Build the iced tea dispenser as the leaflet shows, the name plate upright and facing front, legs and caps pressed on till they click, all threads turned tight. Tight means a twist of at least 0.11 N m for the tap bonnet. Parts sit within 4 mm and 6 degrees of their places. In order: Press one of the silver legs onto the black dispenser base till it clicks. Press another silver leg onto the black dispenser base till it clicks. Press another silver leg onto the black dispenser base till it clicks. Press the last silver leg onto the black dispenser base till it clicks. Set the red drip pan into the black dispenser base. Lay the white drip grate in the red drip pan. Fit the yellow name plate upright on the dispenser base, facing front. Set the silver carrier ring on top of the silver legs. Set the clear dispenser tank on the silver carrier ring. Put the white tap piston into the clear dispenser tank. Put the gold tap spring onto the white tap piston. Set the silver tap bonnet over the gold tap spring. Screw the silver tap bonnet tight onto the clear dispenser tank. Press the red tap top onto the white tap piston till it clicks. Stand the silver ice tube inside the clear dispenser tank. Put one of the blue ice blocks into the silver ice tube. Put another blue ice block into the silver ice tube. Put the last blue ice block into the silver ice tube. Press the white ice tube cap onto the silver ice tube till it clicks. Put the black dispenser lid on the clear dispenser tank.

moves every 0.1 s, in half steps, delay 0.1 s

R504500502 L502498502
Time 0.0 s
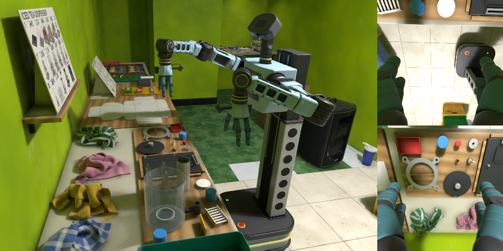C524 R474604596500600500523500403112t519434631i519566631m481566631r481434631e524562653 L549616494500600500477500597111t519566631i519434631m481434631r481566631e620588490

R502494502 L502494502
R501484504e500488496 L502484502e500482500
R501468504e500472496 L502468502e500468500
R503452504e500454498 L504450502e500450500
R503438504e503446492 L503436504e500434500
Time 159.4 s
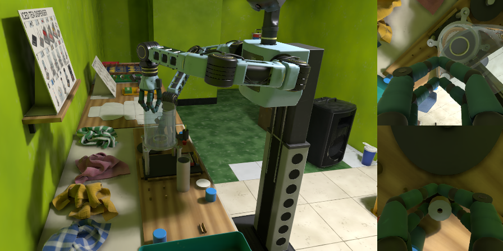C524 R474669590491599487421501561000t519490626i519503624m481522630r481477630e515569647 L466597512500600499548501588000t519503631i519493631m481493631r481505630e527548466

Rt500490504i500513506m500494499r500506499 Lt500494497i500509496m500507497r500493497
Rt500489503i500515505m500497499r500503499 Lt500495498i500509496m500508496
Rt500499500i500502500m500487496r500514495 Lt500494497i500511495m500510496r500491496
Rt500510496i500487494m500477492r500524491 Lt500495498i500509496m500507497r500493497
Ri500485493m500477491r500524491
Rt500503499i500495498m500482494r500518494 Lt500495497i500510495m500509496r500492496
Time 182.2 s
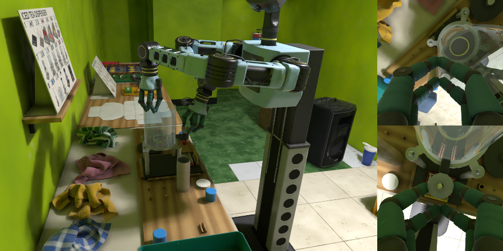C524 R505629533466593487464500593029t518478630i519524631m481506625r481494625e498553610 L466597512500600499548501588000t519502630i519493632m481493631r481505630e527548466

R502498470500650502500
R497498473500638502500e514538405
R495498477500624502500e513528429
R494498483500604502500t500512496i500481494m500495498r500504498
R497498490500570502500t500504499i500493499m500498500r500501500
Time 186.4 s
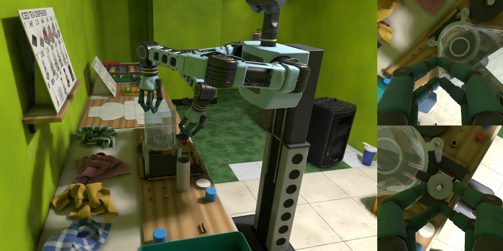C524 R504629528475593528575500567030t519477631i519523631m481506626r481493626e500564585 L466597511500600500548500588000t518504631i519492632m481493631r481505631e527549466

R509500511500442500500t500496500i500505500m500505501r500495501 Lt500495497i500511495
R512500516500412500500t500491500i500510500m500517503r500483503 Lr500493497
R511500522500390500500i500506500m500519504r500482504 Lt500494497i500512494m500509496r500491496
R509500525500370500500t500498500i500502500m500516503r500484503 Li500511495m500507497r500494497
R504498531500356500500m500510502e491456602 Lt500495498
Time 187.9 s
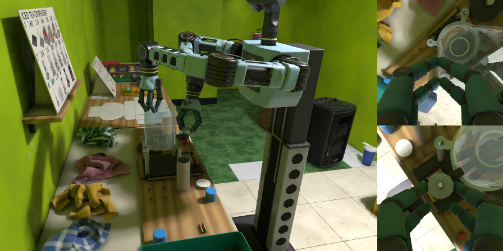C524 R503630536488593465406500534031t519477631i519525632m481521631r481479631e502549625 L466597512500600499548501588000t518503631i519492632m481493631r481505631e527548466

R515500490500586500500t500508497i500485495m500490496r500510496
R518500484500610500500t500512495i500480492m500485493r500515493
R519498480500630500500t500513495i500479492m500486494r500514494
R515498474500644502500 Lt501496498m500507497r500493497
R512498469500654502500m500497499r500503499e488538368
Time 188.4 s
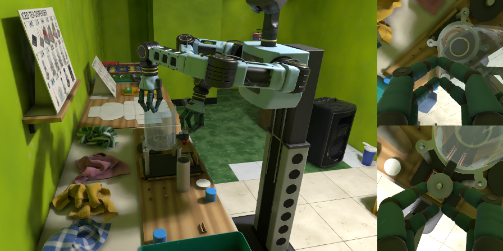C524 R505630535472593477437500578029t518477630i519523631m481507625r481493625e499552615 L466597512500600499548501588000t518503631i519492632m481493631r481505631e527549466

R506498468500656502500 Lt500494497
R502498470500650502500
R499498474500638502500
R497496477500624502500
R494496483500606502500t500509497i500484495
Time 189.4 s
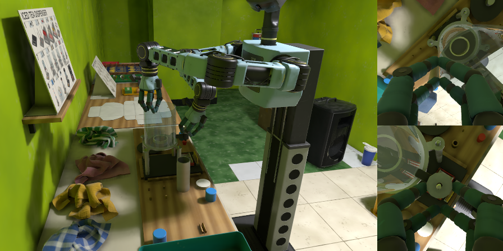C524 R504630528474593527572500569033t518475630i519524631m481508626r481493625e500563585 L466597511500600500548500588000t518503631i519492632m481493631r481505631e527548466

R511498522500390500500t500493501i500504501m500517505r500482505
R509500527500370500500t500498500i500503500m500515504r500484504
R507500529500356500500t500501501i500501500m500510503r500490503
R500498530500348500500
R496498530500344500500r500497501
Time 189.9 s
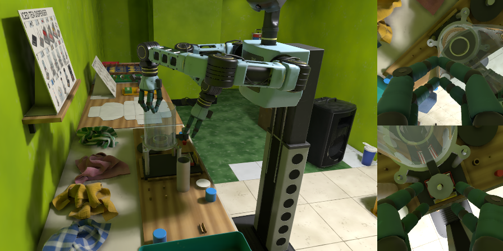C524 R505630531463593502505500600045t518469631i519530631m481527630r481473630e497557597 L466597511500600500548500588000t518503631i519492632m481493631r481505631e527548466

R491498527500352500500m500502500e517460627
R487498523500362500500e523462612
R486498516500378500500m500501500r500499500
R485496510498394500500t500506500i500494500m500494500r500506500
R487498506498428502500t500512500i500488500m500488500r500512500
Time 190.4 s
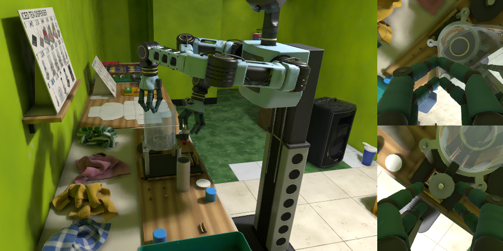C524 R504630536478593471420500559045t518469631i519530631m481530631r481470631e500550620 L466597512500600499548501588000t518502630i519492632m481493631r481505631e527549466

R494498501498466502500t500513500i500488500m500488500r500512500
R504498499500514500500t500501499i500498499m500499499r500501499
R511500493500554500500t500504497i500491496m500495497r500505497
R515500490500586500500t500510495i500482493m500487494r500513494e484516448
R518500484500610500500t500514495i500478492m500482493r500518493e480522421
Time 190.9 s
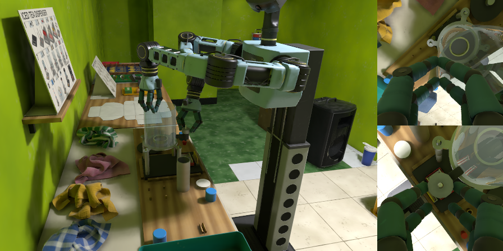C524 R503630536484593466410500543032t518477631i519525631m481520630r481480630e501549624 L466597512500600499548501588000t518503631i519492632m481493631r481505631e527549466

R519498480500630500500m500487495r500513495e479526395
R515498474500644502500t501516495i500477492m500491497r500509497
R512498469500654502500
R506498468500656502500
R502498470500650502500
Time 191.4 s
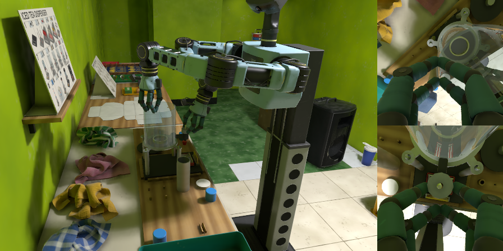C524 R505630533465593491474500597029t519478630i519524630m481506625r481494625e497554605 L466597511500600499548501588000t518502630i519492632m481493631r481505631e527549466

R497498473500638502500
R495498477500624502500
R494498483500606502500
R497498490500572502500t500512496i500479493m500499499r500502499
R500498496500540502500t500511497i500482494m500501500r500500501
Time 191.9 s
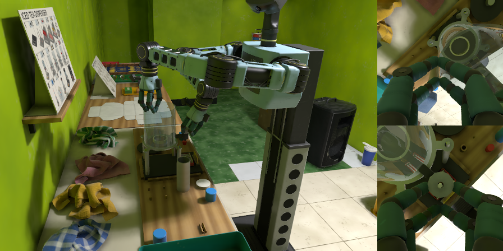C524 R504630528471593523562499579029t519479630i519524631m481506626r481494626e499563587 L466597511500600499548501588000t518503631i519492632m481493631r481505631e527549466

Rt500513496i500480493m500498499r500502499
Rt500515495i500478492m500495498r500504498
Rt500516495i500478492m500494498r500506497
hold
Rt500512496i500483494m500496498r500504498
R502498502500498500500t500504499i500494498m500499499r500501499
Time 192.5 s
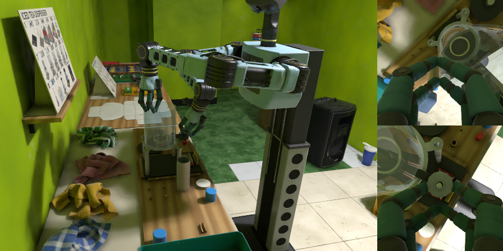C524 R504630528475593528575500566029t519478631i519523631m481506626r481494626e500564585 L466597511500600500548500588000t518503631i519492632m481493631r481505631e527549466

R501498504500492500500t500499500i500501500m500501500r500499500
R503498508500468500500t500497500i500503500m500503500r500497500 Lt501496498i500512495r500492497
R506500513500440500500t500496500i500505500m500505501r500495501 Lt501495498i500511495
R510500517500412500500t500491500i500509500m500516503r500483503 Lt500496498
R509500521500390500500t500494500i500507500m500518504r500482504 Lt500495497i500513494m500508496r500492496
R509500527500370500500t500498500i500502500m500516503r500484503 Lt500494498i500511495m500507497r500493497
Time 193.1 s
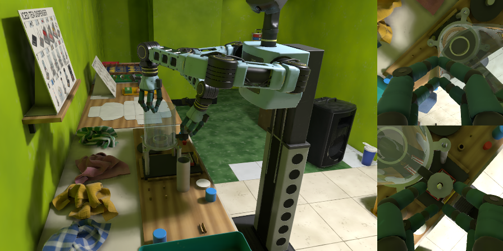C524 R505630529469593521555500583040t519472631i519528631m481513627r481487627e499562588 L466597511500600500548500588000t518503631i519492632m481494631r481504631e527549466

R504498531500356500500m500510502r500490502e491454606 Lr500494497
R500498532500348500500e499454621
R496498530500346500500m500503501r500497501e508454632 Lt500496498
R493498525500352500500e517460627
R487498521500362500500 Lt500494497
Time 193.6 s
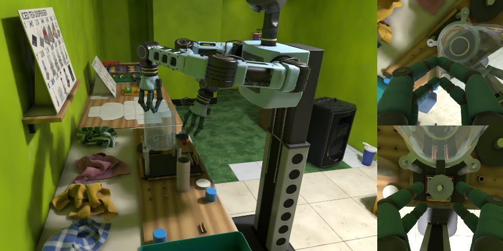C524 R505630534465593487464500593045t519469631i519531631m481529631r481471631e497554608 L466597511500600500548501588000t518503631i519492632m481493631r481505631e527549466

R484498516500376500500 Lt500495498
R484498512498394502500t500506500i500494500m500494500r500506500
R489496507498428502500t500512500i500488500m500488500r500512500
R496498501498466500500t500512500i500488500m500488500r500512500
R504498497500514500500t500501500i500499500m500499500r500501500
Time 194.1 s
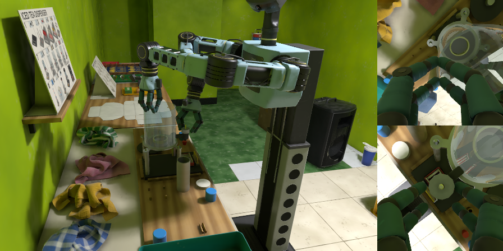C524 R502630537486593465407500538035t519475631i519527631m481525631r481475631e501549625 L466597512500600499548501588000t518503631i519492632m481493631r481505631e527549466

R511500493500554500500t500503498i500491497m500495498r500506498
R515500490500586500500t500509495i500482493m500487494r500513494e484516448
R518500484500610500500t500513495i500478491m500482492r500518492e477518423
R519498480500630500500i500480493m500487494r500513494
R515498474500644502500t500516496i500478493m500491497r500509497
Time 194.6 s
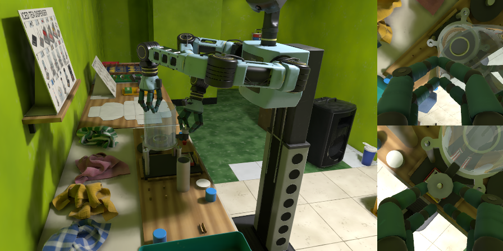C524 R504630536476593472425500566030t519477630i519523630m481510626r481490627e500550620 L466597512500600499548501588000t518503631i519492632m481493631r481505631e527549466

R512498469500654502500m500495499
R506498468500656502500i500477492e500546373
R502498470500650502500m500495498e508542386
R497498473500640502500
R495498477500624502500
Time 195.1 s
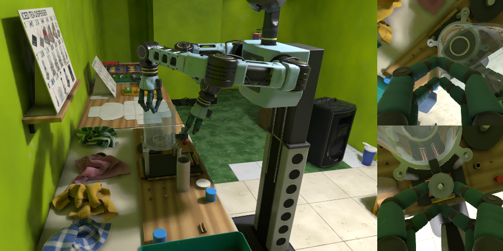C524 R505630531464593506516500599029t518479630i519524631m481506626r481494626e497558596 L466597511500600499548501588000t518502630i519493631m481494630r481504630e527548466

R494498483500604502500t500510497i500481494m500496498r500504498
R497498490500570502500t500504499i500494498m500499499r500501499
R500500498500532502500t500499500i500502500m500501500r500499500
R505498505500486500500t500498500i500504500m500503500r500497500 Li500512495m500507497
R509500511500446500500t500496500i500506500m500505501r500495501 Li500513494m500508496r500492496
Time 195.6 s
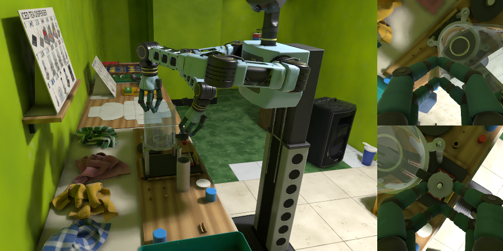C524 R504630528474593527572500569031t518477631i519524631m481507626r481493626e500563586 L466597511500600500548500588000t518503631i519492632m481494630r481504630e527549466

R510500517500414500500t500491500i500508500m500517503r500483503 Lt500495498i500511496m500507497r500493497
R509500521500390500500i500503500m500518504r500482504
R507498525500370500500t500497500i500501500m500516503r500484503 Lt501494498i500511495
R505498529500356500500m500509502r500490502
R500498530500348500500m500505501
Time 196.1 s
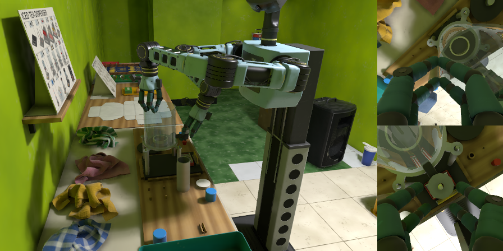C524 R505630531464593510525500597047t518468631i519531631m481525630r481476630e498559594 L466597511500600500548500588000t518503631i519492632m481494631r481505631e527549466

R496498532500346500500m500503501r500497501e508454634
R491498527500352500500
R489498523500362500500
R486498516498376500500
R485498510498394500500t500506500i500494500m500494500r500506500
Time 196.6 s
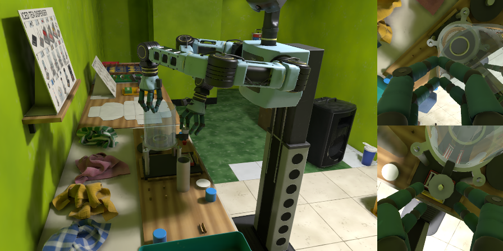C524 R504630535471593477438500578045t518469631i519531631m481530631r481470631e499551617 L466597512500600499548501588000t519503631i519491632m481494631r481505631e527549466

R487498504498428502500t500512500i500488500m500488500r500512500
R494498501498466502500t500512500i500488500m500488500r500512500
R504498499500514500500t500503500i500499500m500498500r500502500
R511500495500554500500t500503498i500492497m500495497r500506497e491508475
R515500490502586500500t500509496i500483493m500487494r500513494e483512445
